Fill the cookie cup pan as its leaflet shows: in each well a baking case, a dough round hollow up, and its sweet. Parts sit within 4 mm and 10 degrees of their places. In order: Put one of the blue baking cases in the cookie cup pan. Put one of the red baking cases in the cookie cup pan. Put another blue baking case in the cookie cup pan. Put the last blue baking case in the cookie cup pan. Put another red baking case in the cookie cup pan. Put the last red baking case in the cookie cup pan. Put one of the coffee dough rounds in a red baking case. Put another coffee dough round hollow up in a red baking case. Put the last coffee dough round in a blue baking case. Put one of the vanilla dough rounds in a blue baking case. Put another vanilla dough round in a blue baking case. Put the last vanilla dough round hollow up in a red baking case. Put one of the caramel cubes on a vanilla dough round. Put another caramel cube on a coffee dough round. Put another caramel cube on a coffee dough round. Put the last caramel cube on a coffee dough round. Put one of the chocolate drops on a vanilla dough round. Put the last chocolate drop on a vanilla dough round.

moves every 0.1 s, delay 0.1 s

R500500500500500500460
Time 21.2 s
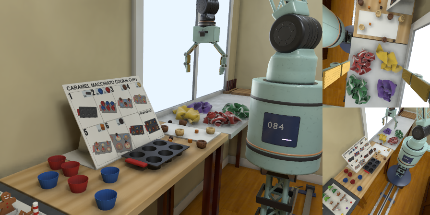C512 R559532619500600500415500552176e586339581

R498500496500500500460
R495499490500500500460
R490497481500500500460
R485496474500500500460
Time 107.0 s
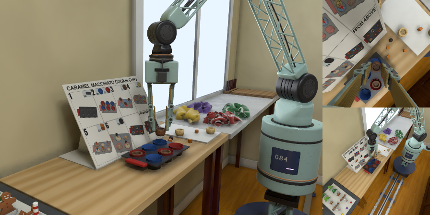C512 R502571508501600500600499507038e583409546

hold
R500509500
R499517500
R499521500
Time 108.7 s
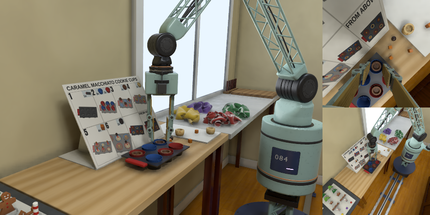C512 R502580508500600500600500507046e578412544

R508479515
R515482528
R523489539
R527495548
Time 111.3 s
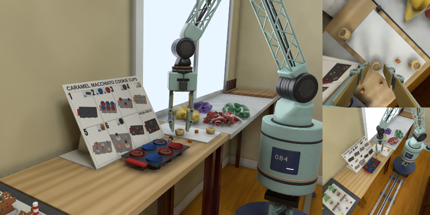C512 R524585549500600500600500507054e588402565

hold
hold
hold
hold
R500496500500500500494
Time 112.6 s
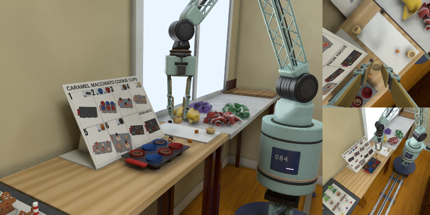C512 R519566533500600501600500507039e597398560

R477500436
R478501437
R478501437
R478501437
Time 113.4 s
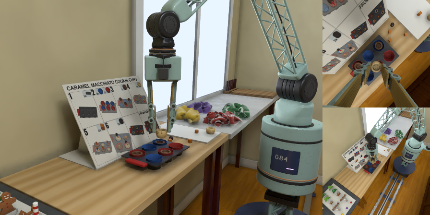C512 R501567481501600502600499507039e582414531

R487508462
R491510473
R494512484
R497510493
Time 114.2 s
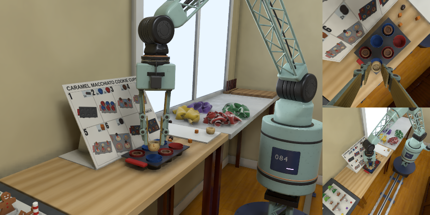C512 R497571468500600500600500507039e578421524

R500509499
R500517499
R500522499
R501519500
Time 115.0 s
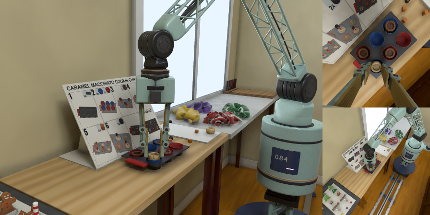C512 R497582468500600500600500507039e574425521

R500501500500500500508
hold
hold
hold
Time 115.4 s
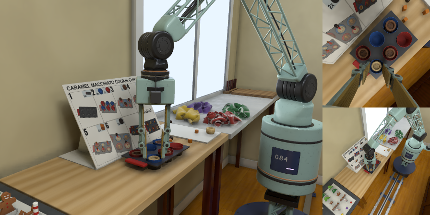C512 R497583468500600500600500507047e574425521

hold
R500494500
R501487501500500500508
R504480505
R508478512
R517482524
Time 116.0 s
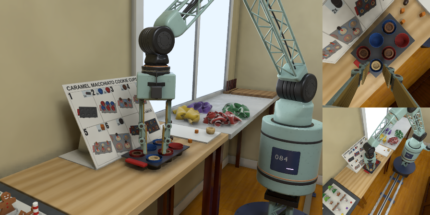C512 R498576469500600500600500507055e578421524

R525488535
R532493543
R535497547
R537499550
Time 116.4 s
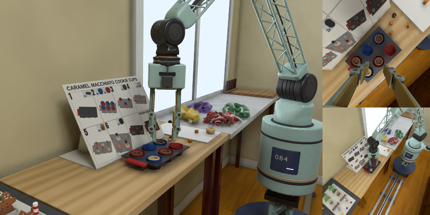C512 R509572485499600499600501507055e587409535

R536500551
R537500550
R536500550
R537500550
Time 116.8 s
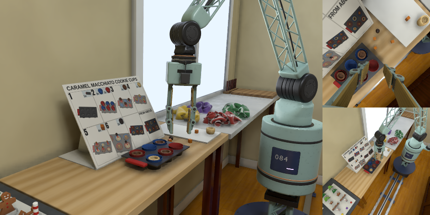C512 R525572507499600498600501507055e598400548

R537499550
R537500550
R536500550
R536500550
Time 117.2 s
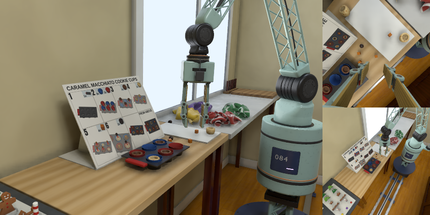C512 R540572529499600498600501507055e608393560

R535500548
R532502543
R527504538
R522506531
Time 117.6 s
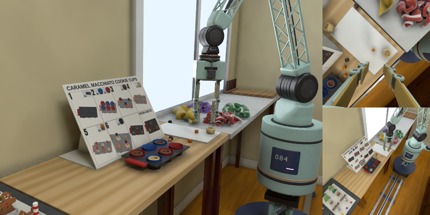C512 R554572548499600498600501507055e617388570

R517508524
R511509515
R506509508
R501506503
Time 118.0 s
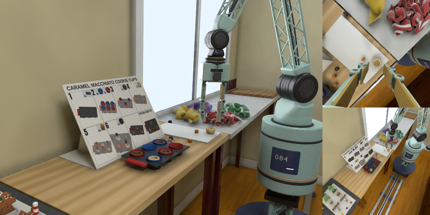C512 R561576557499600499600501507055e617388572

hold
R500500500
hold
R500502500
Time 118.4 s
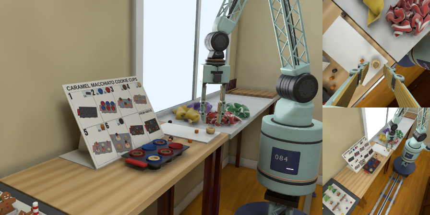C512 R561577558500600500600500507055e616389572

R499510500
R499517500
R499518500
R501513500
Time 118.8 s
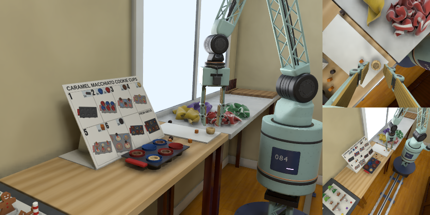C512 R561582558501600500600499507055e609391570

R500507500
R500503500
hold
hold
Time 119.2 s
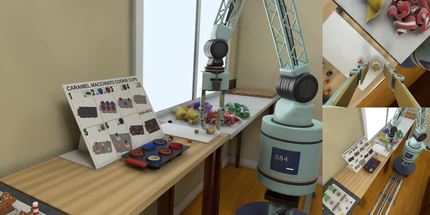C512 R561585558500600500600500507055e607392570

hold
R500500500500500500480
hold
hold
hold
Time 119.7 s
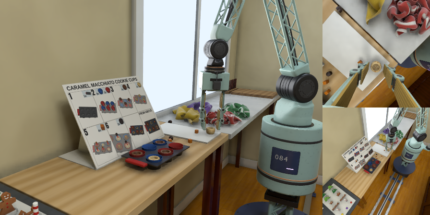C512 R561585558500600500600500507046e607392570

hold
hold
R500499500
R500493500500500500496
R500486500
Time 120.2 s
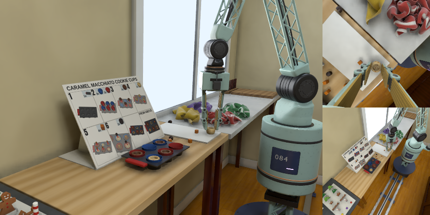C512 R561584558500600500600500507038e608392570

R499477499
R496471497
R488469489
R477472478
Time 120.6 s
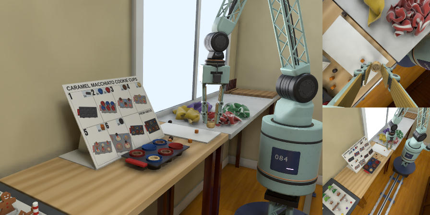C512 R559574557500600500600500507037e619387572

R465482467
R456491460
R452499457
R453500456
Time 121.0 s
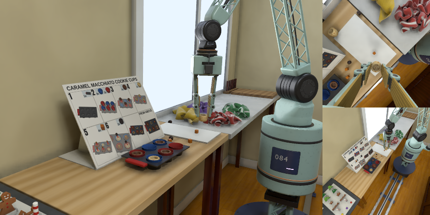C512 R544566542502600502600498507037e611391564

R452501456
R452501456
R452501456
R453501456
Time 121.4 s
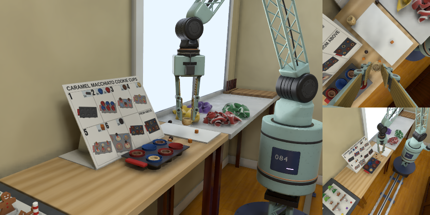C512 R524566523502600502600498507037e597399554

R453502457
R454502458
R458503461
R463504465
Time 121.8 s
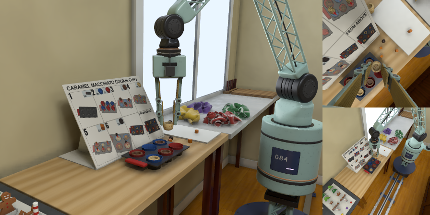C512 R505566505502600502600498507037e584409543

R470507472498500503500
R477509479
R485511486
R491511492
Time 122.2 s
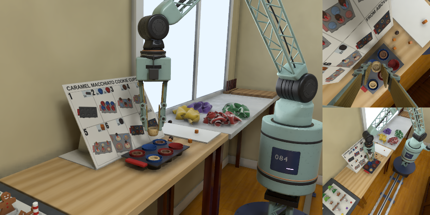C512 R494569494501600501600499507037e577415538

R496507496
hold
hold
hold
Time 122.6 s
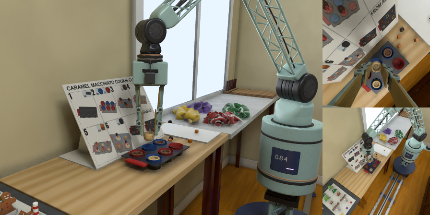C512 R492571493500600500600500507037e576416537

R501509500
R501518501
R500522501
R501519501
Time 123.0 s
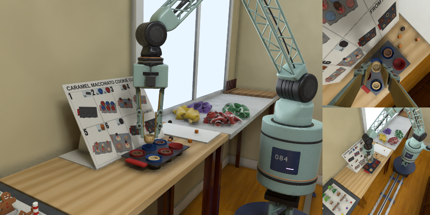C512 R492576493500600500600500507037e573419536

R501515500
R500511500
R500506500
R500503500500500500514
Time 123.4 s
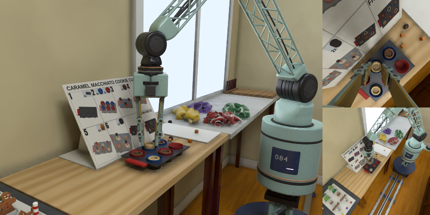C512 R492582493500600500600500507037e571421535

R500501500500500500509
hold
hold
hold
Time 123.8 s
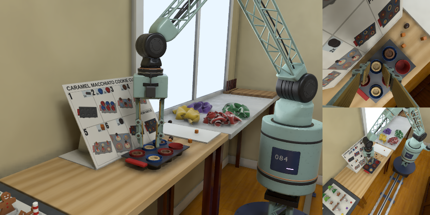C512 R492583493500600500600500507047e571421535

hold
R500493500
R500486501
R503479507500499500500
R506478516499496500500
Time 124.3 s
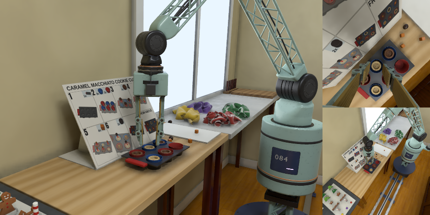C512 R493579493500600500600500507047e574418537

R512480531499490501500
R517487544498485503500
R520494553498479504500
R521496558498475504500
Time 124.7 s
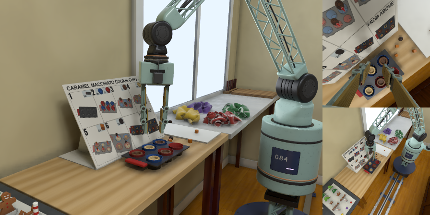C512 R498572508496600497597504524047e583408549

R520498555499475504500
R518498549499476504500
R516499545500477504500
R515499543501478505500
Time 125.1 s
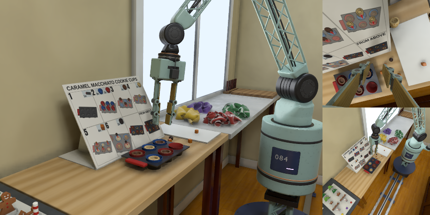C512 R506571531491599490580513558047e592400564

R513499541501479505500
R511499540501479505500
R506499539502480505500
R504499538502481505500
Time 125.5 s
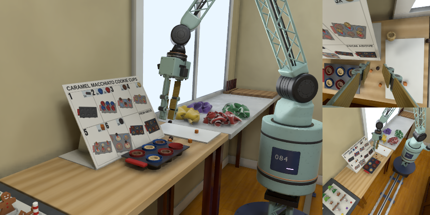C512 R511570549485598485556520580047e597396574

R501499539502482505500
R491499540502481505500
R481499539502480506500
R469501532503481506500
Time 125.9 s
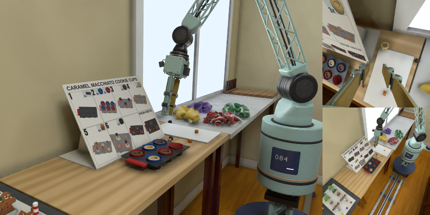C512 R508570566482597481529523593047e596396584

R461500524503483506500
R461505516503486505500
R467508513502489505500
R479509507501493504500
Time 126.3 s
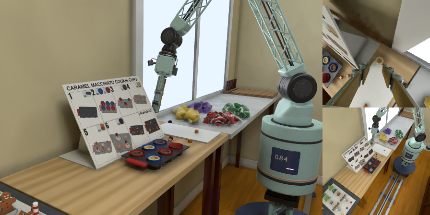C512 R493571575480596479504523597047e586401590

R488510504501496503500
R495507501501499503500
hold
R501500499
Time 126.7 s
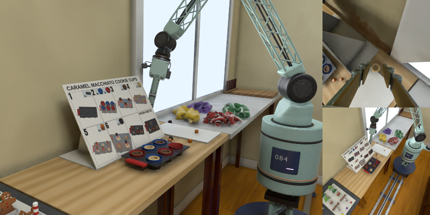C512 R488574577478595478498522597047e583403590

hold
hold
hold
R499508498500498501500
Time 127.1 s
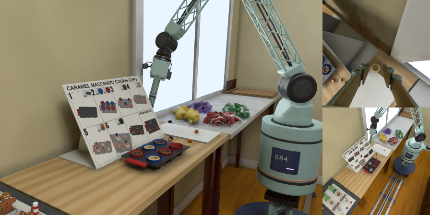C512 R488574577477595478498522598047e583403590

R499517497499496501500
R499521496499497501500
R500519496
R500514496
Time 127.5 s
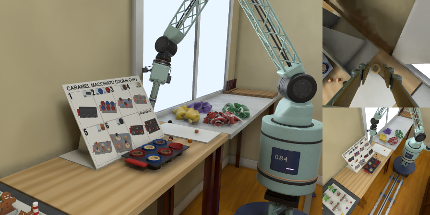C512 R488581575477594477494523597047e577407591

R500511498
R500506499
hold
hold
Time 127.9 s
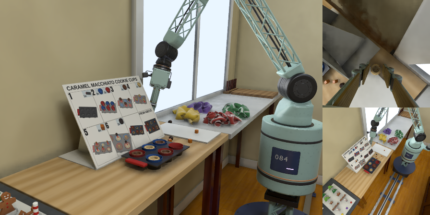C512 R488585575477594477494523597047e575408590

hold
R500500500500499500488
hold
R500500500500500500500
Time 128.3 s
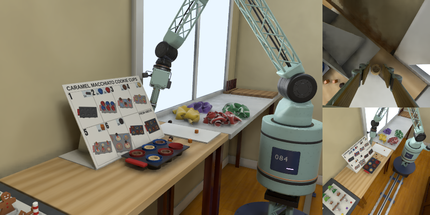C512 R488585575477594476493523597041e575408590

hold
hold
hold
R500497501500500500494
R500491502
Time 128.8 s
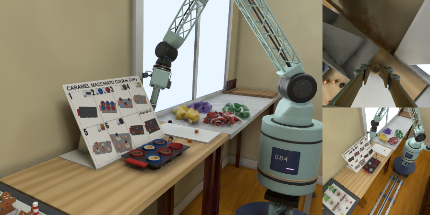C512 R488585575477594477493523597038e575408590

R501482504
R500474506
R504468503
R511466497
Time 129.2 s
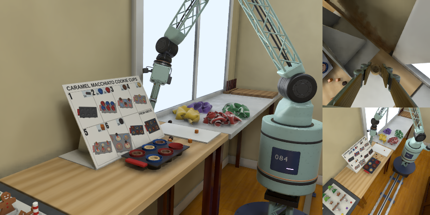C512 R488576576476594477493523597038e583403591

R522471485
R533482472
R538492459500500500500
R536498451
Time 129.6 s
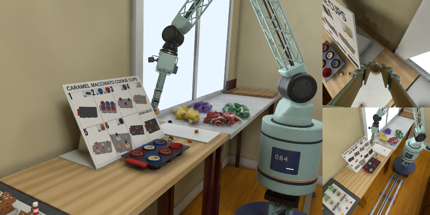C512 R499566568475594477494522597038e598395585

R529500448501499501500
R521501448502499503500
R516501452502500505500
R509500467502500504500
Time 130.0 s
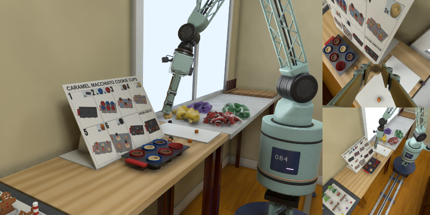C512 R511566546471594481493518598038e606392573

R504499480501499503500
R502499487
R502500487500500501500
R502499487501500502500
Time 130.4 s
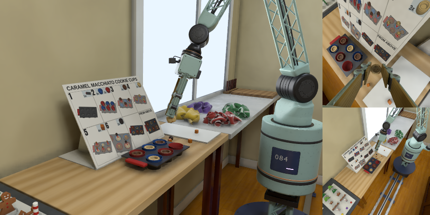C512 R514566538467593483492515599038e608391569

R502499486501500503500
R502500486501500503500
R501500486501500503500
R502499486501500502500
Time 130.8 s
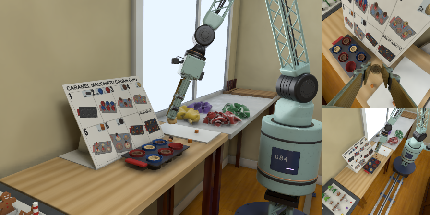C512 R515566532463592485492513599038e610391565

R502499488501500501500
R502499490501500501500
R501500490501500502500
R502500490
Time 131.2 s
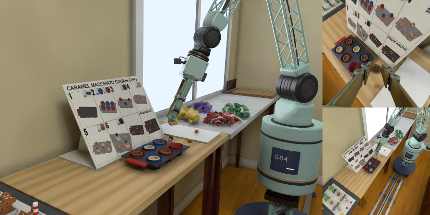C512 R515566527461591486492511599038e611391563

R501501491501501502500
R501501491
R501501491501501502500
R501500492502500502500
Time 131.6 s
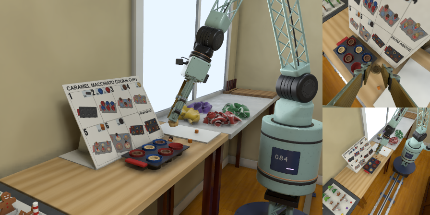C512 R516566523459591488492510599038e611392560

R501500491501500502500
R501500492501500502500
R501500492501500502500
R501500491501500502500
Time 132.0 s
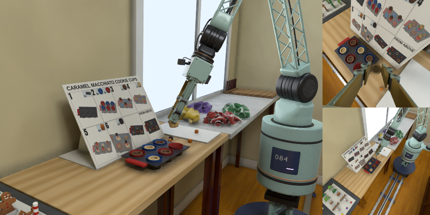C512 R516566520457590489492508599038e611392557

R502500491
R501500492500500502500
R501501486501500503500
R502501473502501504500
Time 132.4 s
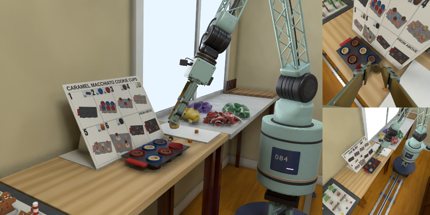C512 R517566516455589490492507599038e612392554

R504503465504501505500
R504505466504500505500
R503506470502500504500
R501509480500500503500
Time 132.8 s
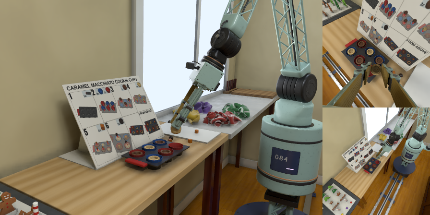C512 R519568503449586496493500600038e611396542

R500509489
R500504496
hold
hold
